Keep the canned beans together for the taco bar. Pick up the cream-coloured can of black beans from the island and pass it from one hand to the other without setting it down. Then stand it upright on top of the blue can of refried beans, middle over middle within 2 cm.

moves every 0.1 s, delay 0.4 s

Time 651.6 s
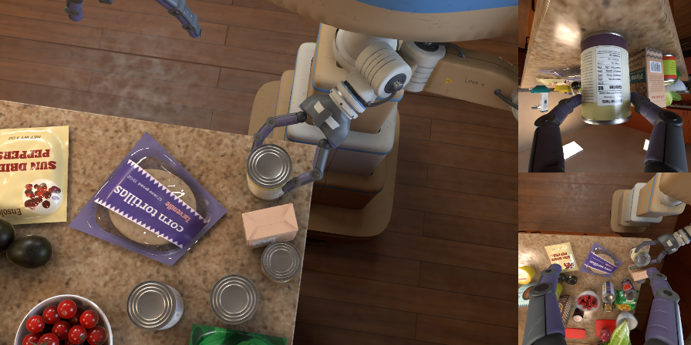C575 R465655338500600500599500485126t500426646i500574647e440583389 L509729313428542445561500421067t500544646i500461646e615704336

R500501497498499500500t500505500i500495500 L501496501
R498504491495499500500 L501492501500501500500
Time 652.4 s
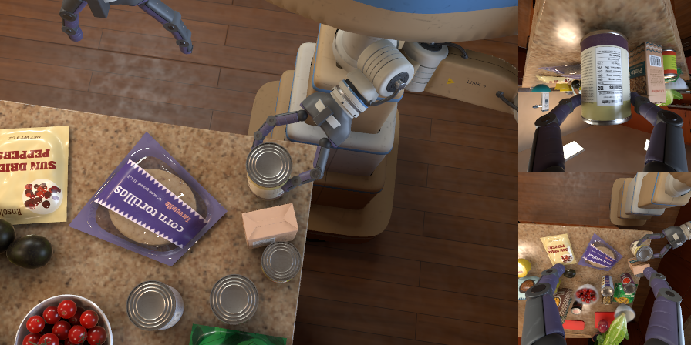C575 R463658331502600491599497488120t500431646i500568647e438585388 L509724312427542447559500419065t500544646i500462646e615704334

R489520467478495498500i500506498 L495462487499510501500
R489522472476495498500 L489472479499508500500
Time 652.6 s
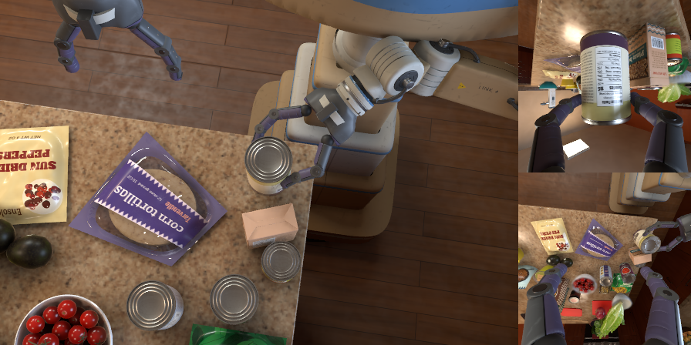C575 R461661325503598482599495490114t500434647i500564648e433589387 L509719312424542450555501416065t500544646i500462646e617701330

R488523480476495498500 L483480473500505500500
R490521487478495498500 L480490471
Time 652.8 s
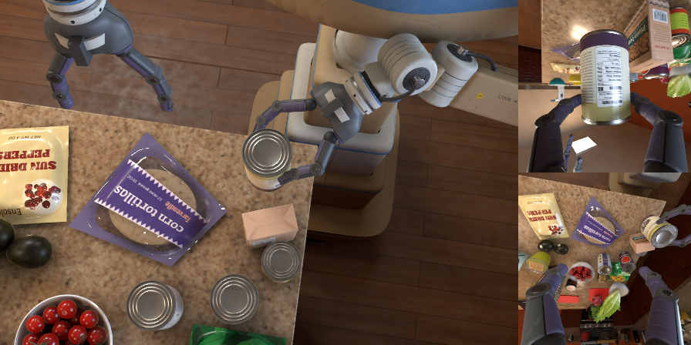C575 R457666314507594466600492497114t500433647i500564648e428595386 L508706312419543459546501411065t500544646i500462646e619699325

R495521490479495498500e490616512 L480494469500501500500
R501523492478494498500e511625513 L479494465
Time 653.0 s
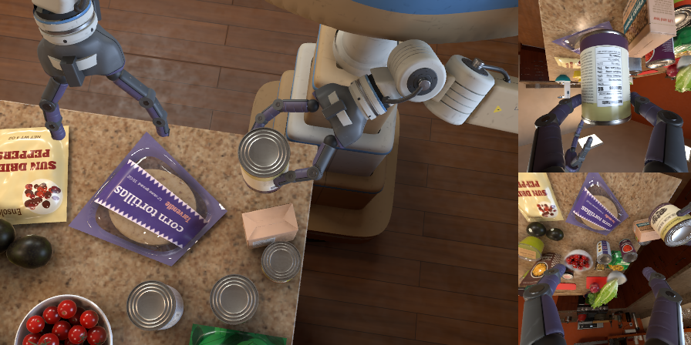C575 R456669308509589456600491500119t500431646i500567647e423603387 L507700309417542463541500409065t500544646i500462646e619697323

R503525494477495498500e531611525 L477494462
R509526497476495498500e549597534 L478495464
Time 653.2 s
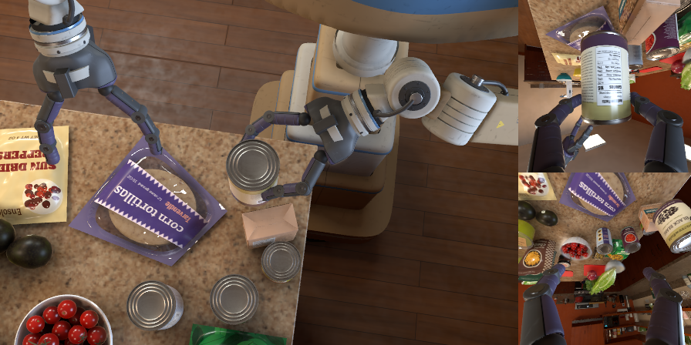C575 R452676302514578439599489508120t500431646i500568647e416618390 L502696302416542466537500407065t500544646i500462646e615695321

R519528500475495498500 L479495467
R531528502474495498500 L484495475
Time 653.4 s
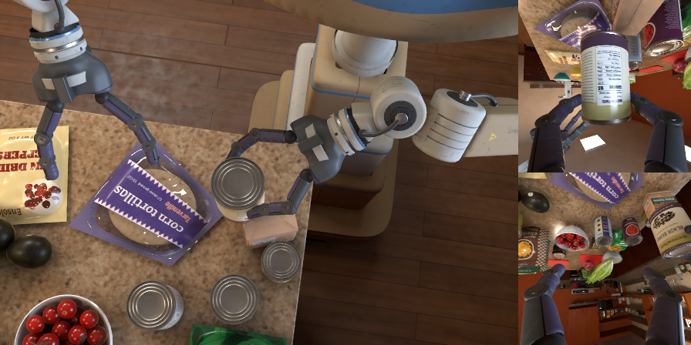C575 R451680299519567428598488514120t500431646i500568647e414643393 L496695295416543467536500407065t500544646i500462646e611691318

R540527502474495498500 L490495483
R540523502476495498500 L497496491
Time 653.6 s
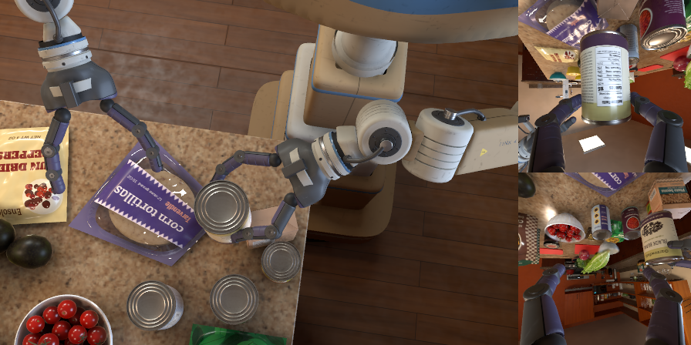C575 R452684297522557421597489519120t500431646i500568647e419667397 L492695288416543467536500407065t500544646i500462646e606687316

R536520502480496498500
R528515502485497498500
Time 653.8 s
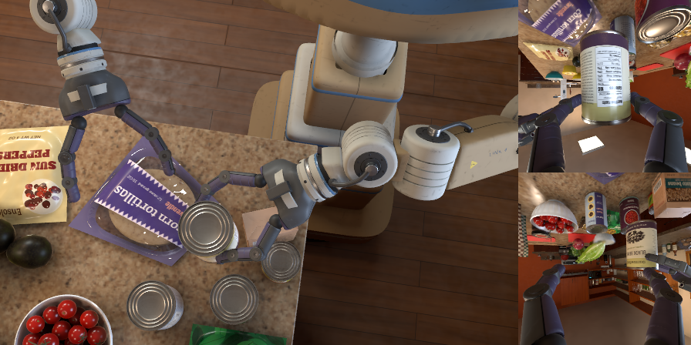C575 R457691297528537411596492527120t500431646i500568647e433686405 L486695279416543467536500407065t500544646i500462646e601683314

R519509502490498499500
R509504501494499500500
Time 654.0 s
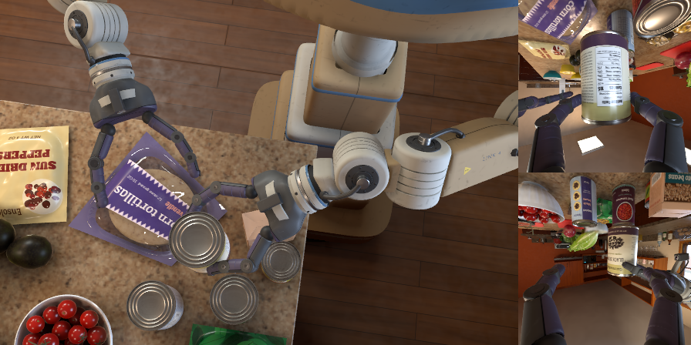C575 R466697297532520407595495532120t500431646i500568647e452699411 L484694276416543467536500407065t500544646i500462646e598680313

R504501501498499500500 L500498502
hold
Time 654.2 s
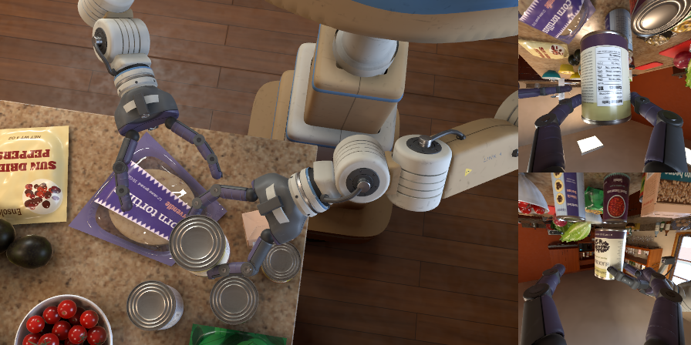C575 R473701297535507406594498535120t500431646i500568647e465704413 L485694276416542467536500407065t500544646i500462646e598679313

hold
hold
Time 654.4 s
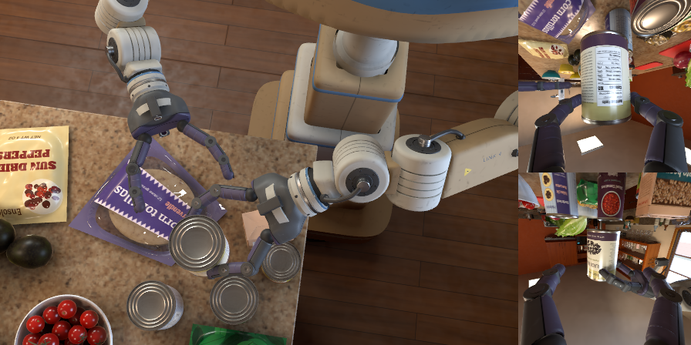C575 R476702297536501407593500536120t500431646i500568647e470706414 L484694276416542467536500407065t500544646i500462646e597679313

hold
L502497501
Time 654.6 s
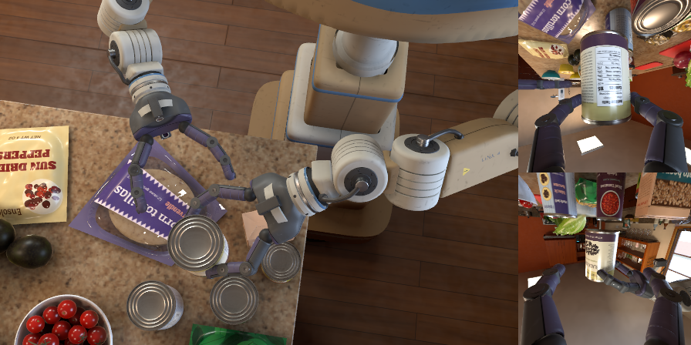C575 R476703297536500407593500536120t500431646i500568647e471706414 L484694276416542467536500407065t500544646i500462646e597679313

R503497502 L503497501
hold
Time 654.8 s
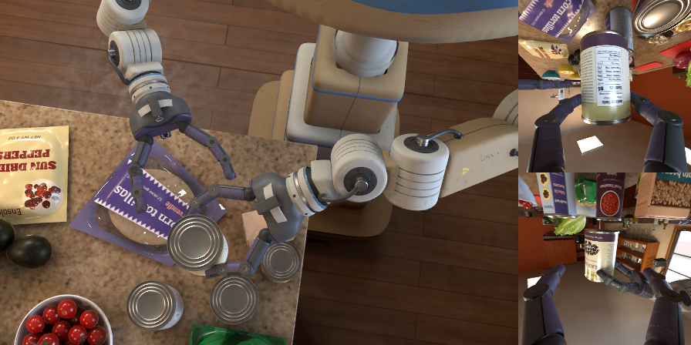C575 R476703297536500407593500536120t500431646i500568647e471706414 L484694276416542467536500407065t500544646i500462646e597679313

L502498501
hold
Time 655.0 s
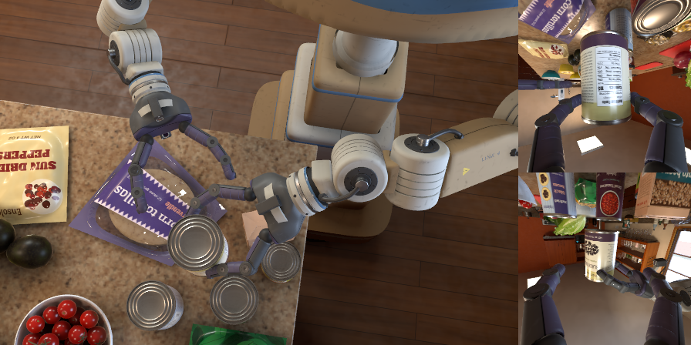C575 R476703297536500407593500536120t500431646i500568647e471706414 L484694276416542467536500407065t500544646i500462646e597679313

hold
R503499496t500507500i500494500
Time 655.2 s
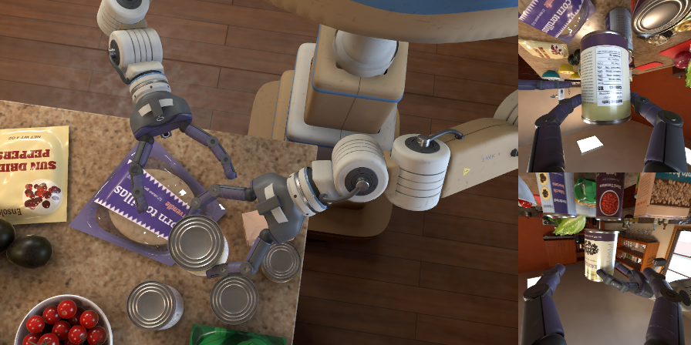C575 R476702297536500407593500536120t500431646i500568647e471706414 L484694276416542467536500407065t500544646i500462646e597679313

R505499489t500513500i500488500
R509499479i500489500 L502497501
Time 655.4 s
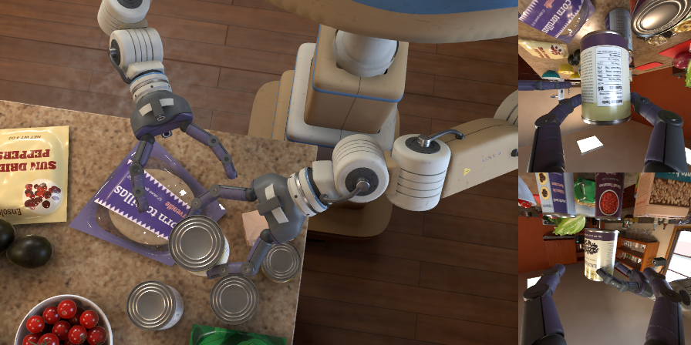C575 R476702297536500407593500536120t500431646i500568647e471706414 L484694276416542467537500407065t500544646i500462646e598679313

R512500470t500507500i500489500
R513500467t500504500i500489500
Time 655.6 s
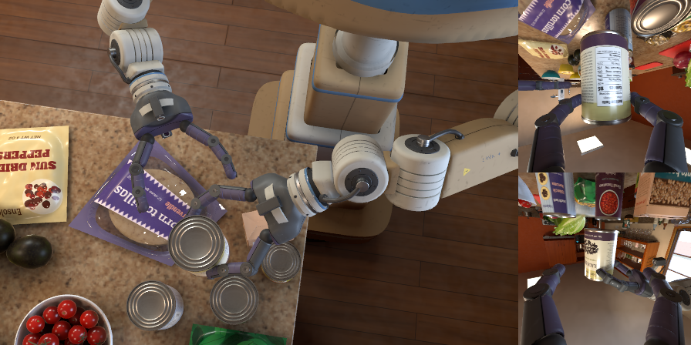C575 R476702297536500407593500536119t500431646i500568647e471706414 L484694276416542467537500407065t500544646i500462646e597679313

R513499468t500504500i500489500
R510499476t500506500i500489500
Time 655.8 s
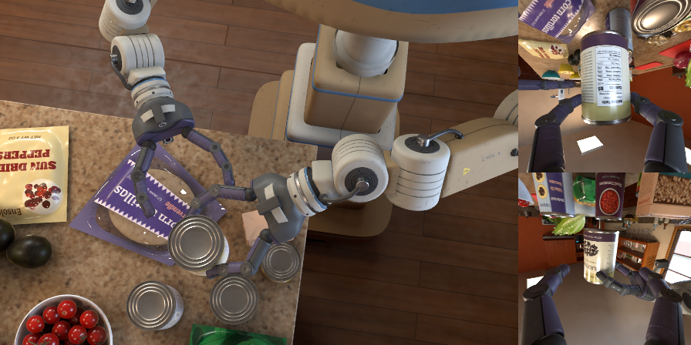C575 R477702294537500407593500537102t500441646i500559647e471707412 L484694276416542467537500407065t500544646i500462646e597679313

R507499486t500508500i500488500
R504498495t500508500i500488500
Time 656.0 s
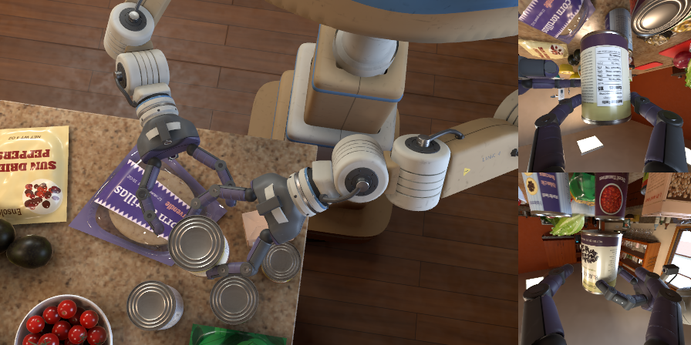C575 R479703288537500407593500537094t500444646i500555647e471709406 L484694276416542467537500407065t500544646i500462646e597679313

Rt500499500i500497500
Rt500510500i500483497
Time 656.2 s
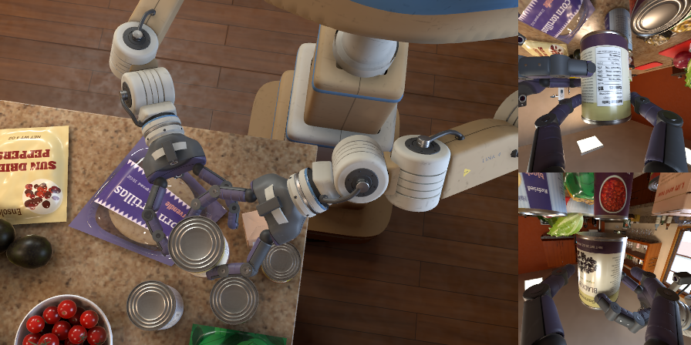C575 R482703281537499407593500537085t500447646i500548647e472710399 L484694276416542467537500407065t500544646i500462646e597679313

R502499501t500524497i500465489
Rt500533494i500456483
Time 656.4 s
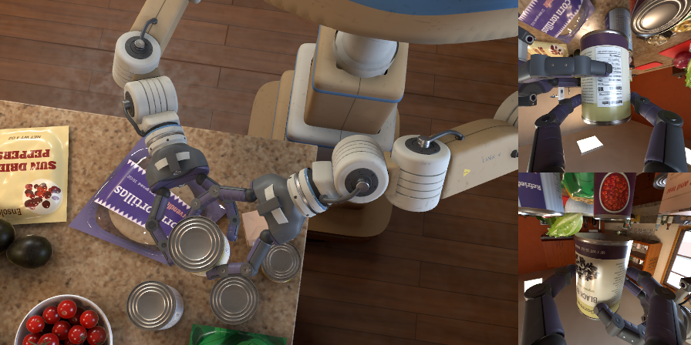C575 R483703276537500407593500537071t500452646i500539647e472711395 L484694276416542467537500407065t500544646i500462646e597679313

Ri500458484
Rt500538491i500453480
